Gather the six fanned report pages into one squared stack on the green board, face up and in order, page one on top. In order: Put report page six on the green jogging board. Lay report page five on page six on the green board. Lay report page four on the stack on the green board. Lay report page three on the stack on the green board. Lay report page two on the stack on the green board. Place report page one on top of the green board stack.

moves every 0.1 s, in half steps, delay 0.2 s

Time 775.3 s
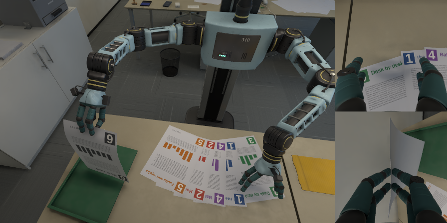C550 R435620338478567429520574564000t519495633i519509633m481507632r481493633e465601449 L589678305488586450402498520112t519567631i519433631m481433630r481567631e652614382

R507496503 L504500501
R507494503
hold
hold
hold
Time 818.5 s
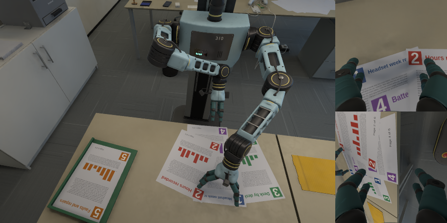C550 R563675392503588453518546587112t519435631i519563632m481563632r481437632e490597412 L550686306476586454410499544112t519574626i519426626m481429628r481573627e614620387

R527506406533486464500 L520490537
R527514406533486464500 L517490531
R527528406531486463500
R528538408531486465500 L507496513
R524542419528488470500
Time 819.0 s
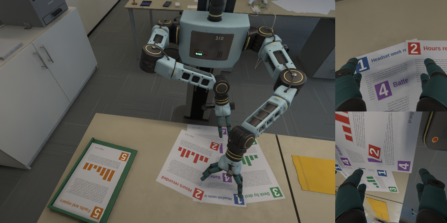C550 R570676372529593479517517597112t519434631i519566631m481566631r481434631e485607412 L555683313477586454410500544112t519574626i519426626m481426626r481574626e623617388

R519540437523492475500
R513528463515494483500
hold
hold
L498498502
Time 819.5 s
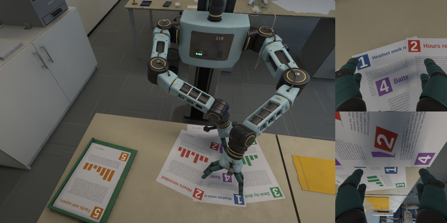C550 R574682360544590494512500599112t519434631i519566631m481566631r481434631e492619412 L555683313477586454410499544112t519574626i519426626m481426626r481574626e624617388

R500500502
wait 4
R499498504
hold
R497498505
hold
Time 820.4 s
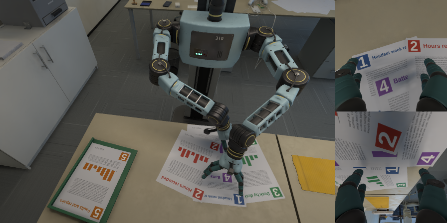C550 R574683360545589495512500599112t519434631i519566631m481566631r481434631e492619412 L555683313477586454410499544112t519574626i519426626m481426626r481574626e624617388

hold
hold
R500518502500502500500 L498520502500502500500
R500538502 L498538502
R500544502 L498544502500502502500
R498538502 L498536500
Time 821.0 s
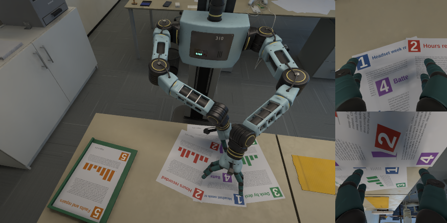C550 R574684360545589495512500599112t519434631i519566631m481566631r481434631e492621412 L555685313477586454411499545112t519574626i519426626m481426626r481574626e623618388

R498528502 L498524500501500504500
R498520502 L498516500
L498510500
R500512502 L500510500m500501501
Rt501501501
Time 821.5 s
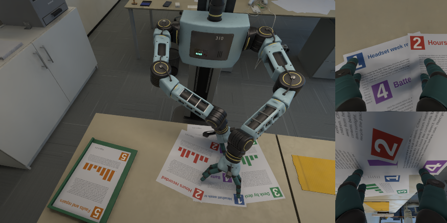C550 R574690360545589494513500599112t518433631i519566631m481566631r481434631e494623413 L554690313475586455411498545112t519574626i519426626m481425625r481574626e622621388

hold
Lm500502502
Lm500503502
hold
R500510500t502502501
R500510502i500501500
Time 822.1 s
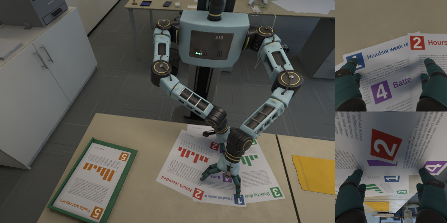C550 R574690360545589494513501599112t518433631i519566631m481566631r481434631e494623413 L554690313476586454411499545112t519574626i519426626m481424626r481574626e621621388

R502510512 Lm500504502
R503510526
R507510543t502503501
R512510557500502498500
R516510556500510498500i500503499 Lm500504502
R518510545500516498500t501505501 Lr500499500
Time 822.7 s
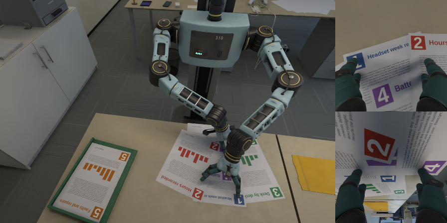C550 R574690365545589494513500599112t519432630i519564632m481566631r481434631e491622413 L554690313477586454411499545112t519574626i519426626m481425626r481575626e621621388

R517512531502518500500i500503499 Lm500505503r500498501
R515508523502516500500t500505501i500503499
R511490514500512500500t500505502
R506468511i500503499 L502510500500502502500
R499448516495504505500t501505502e485454497 Lm500506503
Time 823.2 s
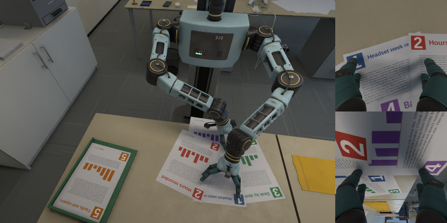C550 R577690371544589490522500597112t519434630i519566631m481566631r481434631e489620413 L554690313477586454411499545112t519574626i519426626m481425626r481574626e621621388

R489438527490504510500t500506500i500494500m500494500r500506500e483436495
R478454541482504520500t500510499i500486500m500488500r500512500e481426498
R469476556475504528500t499509499m500488500r500512500e489432498
R462492565470504533500t499510499i500488500m500489500r500511500e498436500
R461500567468504533500t500511500i500488500m500489500r500511500
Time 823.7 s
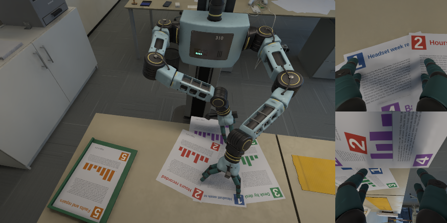C550 R575681376536591481525511596094t519446631i519557631m481556631r481444631e486609412 L554690313477586454411500545112t519574626i519426626m481425626r481575626e621620388

R461504569468504533500t500512500i500487500m500489500r500511500 Lm500506503
R461506569469506535500t500512500i500488500m500489500r500511500 L500508502
R462506571467506536500t500512500i500488500m500489500r500511500
R462506571467506536500t500511500i500488500m500489500r500511500 Lr500498501
R462506571467504536500t500505500i500488500m500489500r500511500
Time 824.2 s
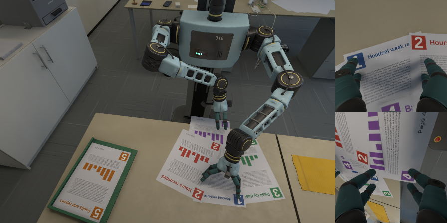C550 R567682389514591460523536590060t519464631i519540631m481541631r481459631e490600412 L554690313477586454411500545112t519574626i519426626m481425626r481575626e621621388

R461506569469506535500t500504500i500495500m500494500r500505500 Lm500507503
R466504560472504530500i500495500m500495500r500505500
R471504549477504525500t500503499i500496499m500496499r500504499
R480502533483502518500t500509498i500487497m500487497r500514497
Rt500503499i500496499m500496499r500504499 Lr500497501
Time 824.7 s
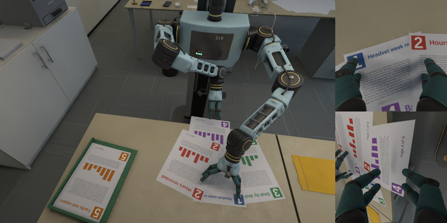C550 R559682402494581442515558580042t519471631i519529631m481531631r481469631e502598412 L554690313477586454411500545112t519574626i519426626m481425626r481575626e621621388

Rt500498501i500502501m500501501r500499501
Rm500504501
Rr500497501 Lr500497502
hold
hold
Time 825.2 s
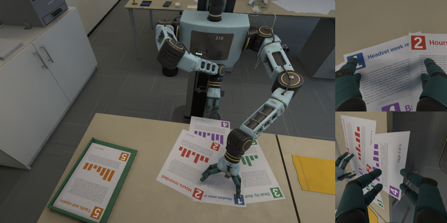C550 R558682404490579439513562577040t519472631i519528631m481528631r481472631e505598412 L554690313477586454411500545112t519574626i519426626m481425626r481575626e621621388

hold
R500502500 Lm500508504
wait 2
R500502500
Lr500496502
hold
R500500500
hold
R500514502500504500500
R503538505500508500500e505552495
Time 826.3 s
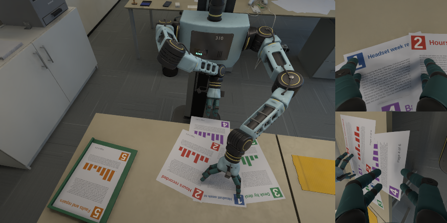C550 R558683404490579439513562578040t519472631i519528631m481528631r481472631e505598412 L554690313477586454411500545112t519574626i519426626m481425626r481575626e621621388

R506560507500508500500e503582493
R503572505e495598497
R502562498t500506500i500495500m500495500r500506500e490582500
R495540487500502500500e488546500 Lm500509505
R494518479t500506500i500495500m500495500
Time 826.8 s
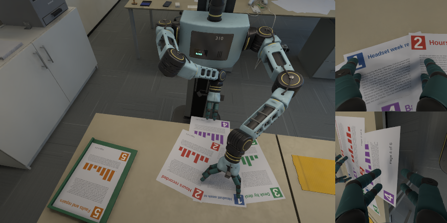C550 R559693404487579439516562577038t519473631i519527631m481527631r481473631e505611411 L554690313477586454411500545112t519574626i519426626m481425626r481575626e621621388

R493500475t500501500i500499500m500499500r500502500
R495490477t500504499i500494499m500495499r500506499 Lr500496502
R496484480t500501500i500498500m500498500r500502500 Lm500509504
R497480484t500504499i500495499m500495499r500505499
R498476490t500499500i500500501m500500501r500499500
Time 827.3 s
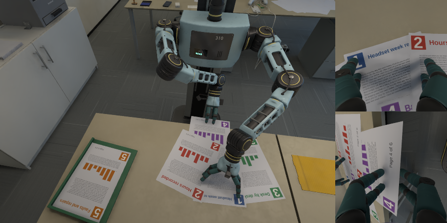C550 R558694400487579440516562577025t519480631i519521631m481521631r481480631e503612411 L554690313477586454411500545112t519574626i519426626m481425627r481575626e621621388

R499474494t500505500i500496500m500496500r500505500
R499474496i500496500
R500478498i500495500m500495500 Lr500495502
R500482498t500505500i500495500m500496500r500505500
R498486500t500505500i500495500m500496500r500505500
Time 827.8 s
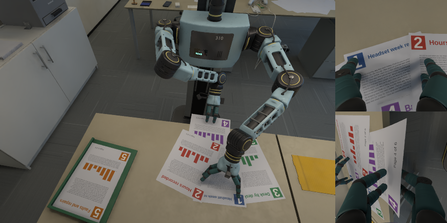C550 R558689398487579440516562577015t519485631i519516631m481517631r481485631e501610411 L554690313477586454411500545112t519574626i519426626m481425626r481574626e621621388

R498490500t500505500i500495500m500496500r500505500
R498492500t500505500i500495500m500496500r500505500 Lm500510503
R500494500t500505500i500495500m500496500r500505500
Rt500505500i500495500m500496500r500505500
R500496500t500505500i500495500m500496500r500505500 Lr500496502
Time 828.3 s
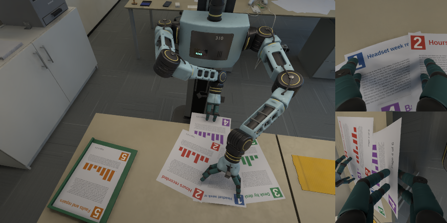C550 R557687398487579440516562577001t519492631i519509631m481511631r481491631e500608411 L554690313477586454411500545112t519574626i519426626m481426626r481574626e621621388

Rt500506500i500494500m500496500r500505500
R498496500t500507499i500493499m500495500r500505500 Lm500509505
R498496500t500503499i500497499r500506500
R500494502m500493499r500506499
R502486508502500500500m500492499
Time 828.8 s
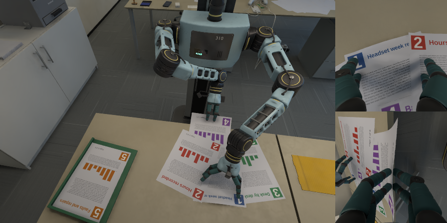C550 R557686398487579440516562577000t519494633i519509633m481510632r481495633e500608411 L555690313476586454411500545112t519574626i519426626m481426626r481574626e621621388

R504470518m500491498
R505448532506500499500t500507497i500491496m500492496r500510495
R508424547508500498500t500508497i500490496m500491496r500511495
R511406553510500498500
R511390553512500498500m500491496
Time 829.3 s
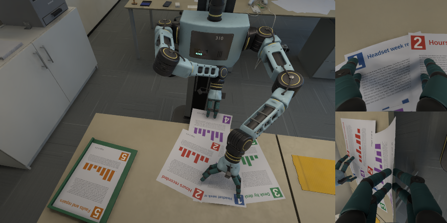C550 R558679402488580442517560578000t519494633i519509633m481509633r481494633e499605411 L555690313477586454411500545112t519574626i519426626m481426626r481574626e621621388

R507378545512500498500e485448505
R505366532514500497500e480422512 Lm500510505
R502360520514500497500e475412517
R500356510514500497500e471396528
R500354498512500500500e470402533
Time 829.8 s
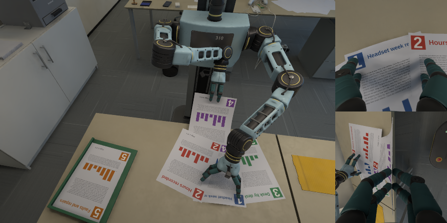C550 R560656410490585448518553583000t519494633i519509633m481509633r481494633e496594412 L555690313477586454411500545112t519574626i519426626m481426626r481574626e621621388

R496354482506500501500e470400541
R493358467500500500500e470414541
R491360455494500501500e471416547 Lr500497502
R478372443492500502500e465426548
R459390431490502502500e452448543
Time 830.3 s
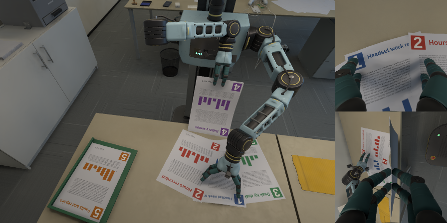C550 R559628407490587451518550585000t519494633i519509633m481509633r481494633e490576420 L554690313477586454411500545112t519574626i519426626m481426626r481574626e621621388

R436422419490502502500 L498504502m500510504
R414454412488502502500 L498492502
R399478407490504502500 L498472502
R393492406490504502500 L498450502
R389498407490504502500 L500438502m500502501r500501499
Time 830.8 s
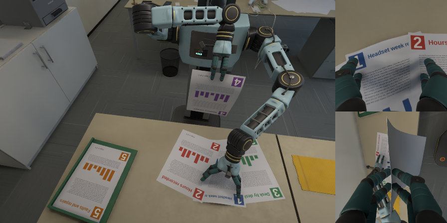C550 R547613391488584447518555582000t519494633i519509633m481509633r481494633e478571426 L554690313476586455411499545112t519574626i519426626m481431629r481572628e622620388

R389500409488504502500 L501440504m500494497
R387500409489504504500 L500454502m500492496r500503498
R385502408491504504500 Lm500493497r500502499
R383502410491504504500 L500486502
R380504415491504504500 L500494502
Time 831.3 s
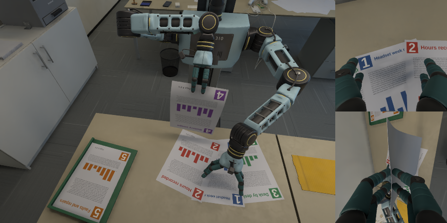C550 R523613370486580442519560578000t519494633i519509633m481509633r481494633e462577431 L554680313475586455411499546112t519574626i519426626m481427627r481574626e624616388

R377506421491504504500
R373508429490504502500
R370510435490502502500
R365510442488504502500
R363512449491504504500
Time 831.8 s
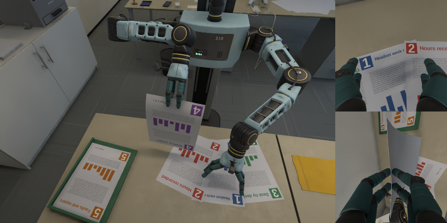C550 R499614355484577438520564574000t519494633i519509633m481509633r481495633e451584437 L554679313475586455411499546112t519574626i519426626m481426626r481575626e624615388

R360512458491504504500
R359514462491504504500
R358514466491504504500
R358514466491504504500
R358514466491502504500
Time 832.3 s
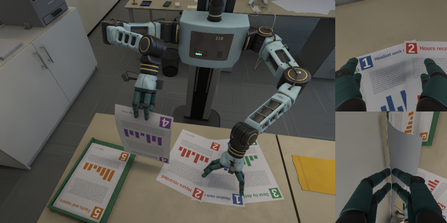C550 R474616347481573434520568570000t519494633i519509633m481509633r481495633e442591445 L554679313475586455411499546112t519574626i519426626m481426626r481575626e624615388

R359514468490502502500e479520529
R360514468490504502500
R369512470492504502500
R388510474493504504500
R419508482
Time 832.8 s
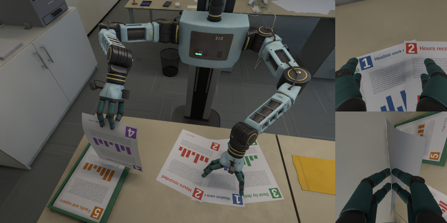C550 R446619340479569431521572566000t519494633i519509633m481509633r481495633e437596451 L554679313475586455411499546112t519574626i519426626m481426626r481575626e624615388

R455504491
hold
R496498501498500500500
hold
hold
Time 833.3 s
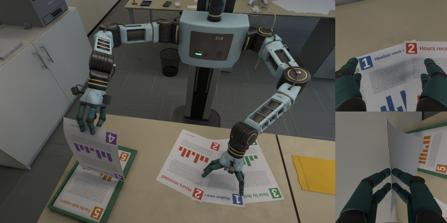C550 R435620338478567430520574564000t519494633i519509633m481509633r481495633e437597452 L554679313476586455411499545112t519574626i519426626m481426626r481575626e624615388

hold
R502498502
hold
R504496501 L502500502
hold
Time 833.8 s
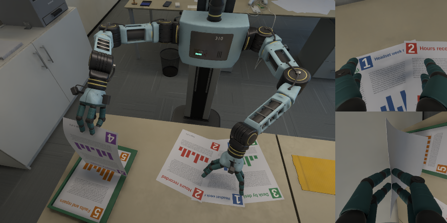C550 R435620338478567429520574564000t519494633i519509633m481509633r481495633e437597452 L554679313476586455411499545112t519574626i519426626m481426626r481575626e624615388

R505496503
hold
L502498502
hold
R502498502
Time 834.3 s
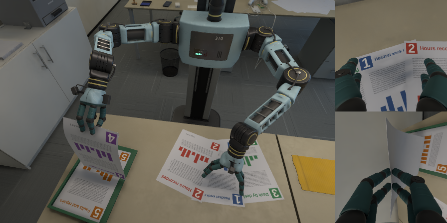C550 R436619338478567429520574564000t519494633i519509633m481509633r481495633e437597452 L554679313476586455411499546112t519574626i519426626m481426626r481575626e624616388

hold
hold
hold
R506508521502500500500
R509520541504500499500
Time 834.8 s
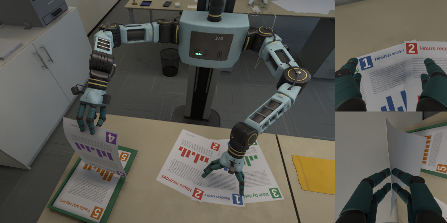C550 R436619338478567429520574564000t519494633i519509633m481509633r481495633e437597452 L554679313476586455411499545112t519574626i519426626m481426626r481575626e624616388

R515536570506500499500
R520548594508500498500
R526558607507500496500
R529566610509500496500
R530576606
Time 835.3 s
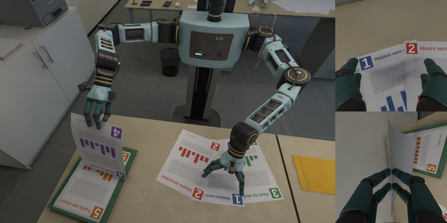C550 R438626351478569431521572566000t519494633i519509633m481509633r481495633e433601462 L554679313475586455411499546112t519574626i519426626m481426626r481575626e624616388

R528588596508500498500
R524602575
R517616554
R510624531500498500500
R505630515496498501500
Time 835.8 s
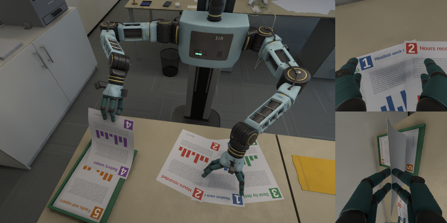C550 R443647368479572434522569569000t519494633i519509633m481509633r481495633e430606476 L554679313475586455411499545112t519574626i519426626m481426626r481575626e624616388

R496630499494498501500
R489628488492500502500e500516471
R483622475492500502500
R477610466492500502500
R474590465495500503500
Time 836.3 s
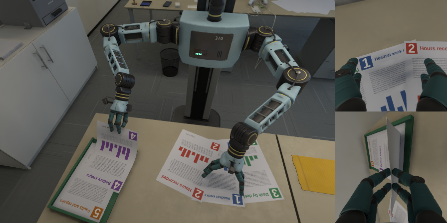C550 R442669367478569431521572566000t519494633i519509633m481509633r481495633e430610475 L554679313476586455411499545112t519574626i519426626m481426626r481575626e624616388

R477568466495500503500
R485540477
hold
hold
R500500500
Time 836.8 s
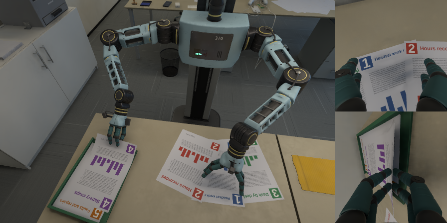C550 R437683361478567429520574564000t519494633i519509633m481509633r481495633e431614467 L554679313476586455411499545112t519574626i519426626m481426626r481575626e624615388

hold
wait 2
R495502497500498500500
R488506490
R478512482500496500500
R473516477500496500500
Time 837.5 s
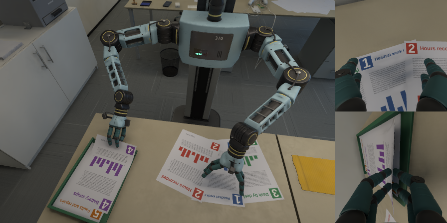C550 R437683360478567429520574564000t519494633i519509633m481509633r481495633e431614467 L554679313476586455411499545112t519574626i519426626m481426626r481575626e624615388

R471516477500496500500
R474512483500496500500
R483504489
R493496495m500491496
R498490498t500503498i500494497m500495497r500505497
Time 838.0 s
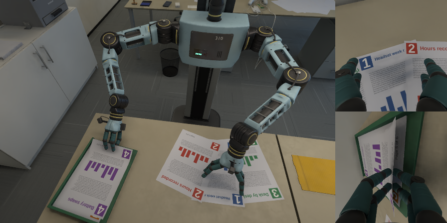C550 R432686356480567429518574565000t519494633i519509633m481509633r481495633e432615463 L554679313476586455411499546112t519574626i519426626m481426626r481575626e624615388

R502488502t500496498i500501498m500502498r500496498
R503490505t500491498i500506498m500506498r500490498
R504492511t500490499i500508499m500507499r500489499
R510494527t500493500i500506500
R513496542r500496500
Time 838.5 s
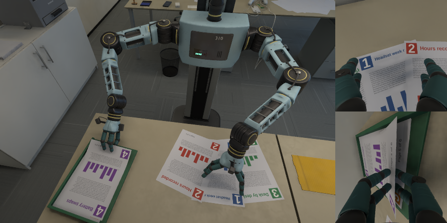C550 R431685356480567429518574565011t519486631i519513631m481513631r481488631e432614464 L554679313476586455411499545112t519574626i519426626m481426626r481575626e624615388

R519496559m500501500
R520494567
R517482554504500499500
R506472529512500498500
R479470486517500494500
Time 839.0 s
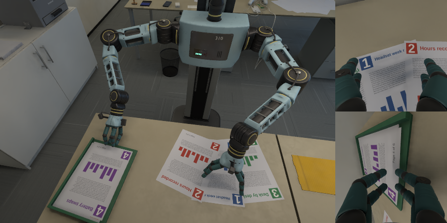C550 R434684366480567429518574565016t519483631i519516631m481516631r481484631e430614473 L554679313475586455411499546112t519574626i519426626m481426626r481575626e624616388

R450474447521502494500e507484437
R447488421521502494500e515482407
R456498415519502494500t500501500e523488397
R474500436
R490500463508500498500
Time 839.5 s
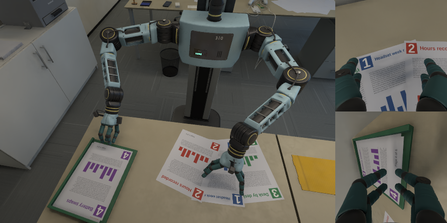C550 R427681360482576437521565573016t519483631i519516631m481516631r481484631e432611463 L554679313476586455411499545112t519574626i519426626m481426626r481575626e624616388

hold
R502498498
hold
hold
R505518503
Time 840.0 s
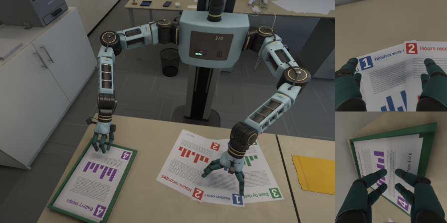C550 R425682353483579441522561576016t519484631i519516631m481516631r481484631e434611458 L554679313476586455411499545112t519574626i519426626m481426626r481575626e624615388

R507536503
R505538503498502500500
R502528502
R499516504500504500500
R495506503500504500500
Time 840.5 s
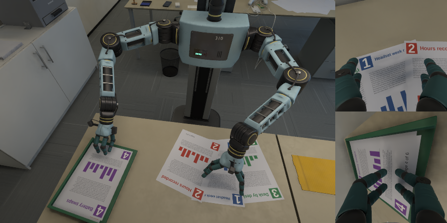C550 R425687353483579441523562575016t519484631i519516631m481516631r481484631e434612456 L554679313476586455411499545112t519574626i519426626m481426626r481575626e624615388

R490502502500506500500
R488502500500508500500
R489500494i500502501
R489500488i500503501m500502501
R494498489
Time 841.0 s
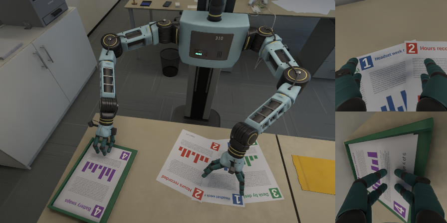C550 R424688353481579442526562575014t519484631i519514631m481515630r481484631e434613456 L554679313475586455411499545112t519574626i519426626m481426626r481575626e624616388

R496492493
R499472496i500503501m500502501
R500452498i500503501m500502501
R502452502i500501500m500501500
Ri500499500m500500499
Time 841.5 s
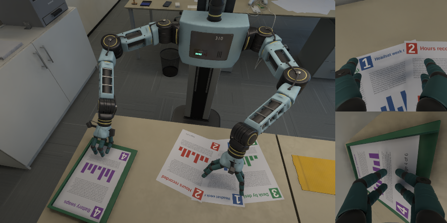C550 R422685351480579442526561574017t519484631i519517632m481517632r481484631e435612455 L554679313476586455411499546112t519574626i519426626m481426626r481575626e624616388

hold
Rm500499500
hold
hold
B500501500
B499510500
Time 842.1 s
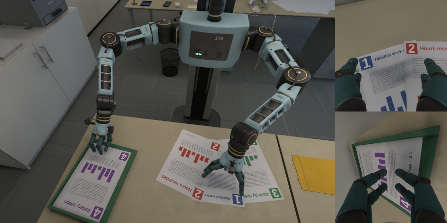C550 R423681352480579442526561574016t519484631i519516632m481516631r481484631e434611456 L554679313476586455411499546112t519574626i519426626m481426626r481575626e624615388

B498525500
B498540500
B498546501
B498544501
B498532500
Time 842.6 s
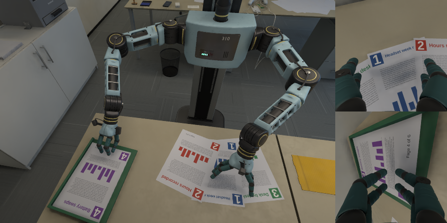C550 R438680349480579442526562574016t519484631i519516632m481516631r481484631e449611454 L570679310475586455411498545112t519574626i519426626m481426626r481575626e639616385

B499515500
hold
hold
hold
hold
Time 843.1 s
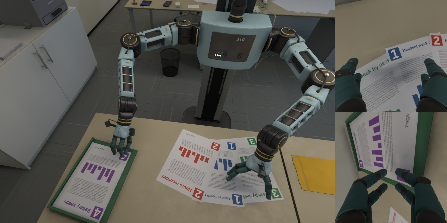C550 R445681348480579442526561574016t519484631i519516632m481516631r481484631e457611452 L577679309476586455411499545112t519574626i519426626m481426626r481575626e647615384

hold
hold
hold
hold
hold
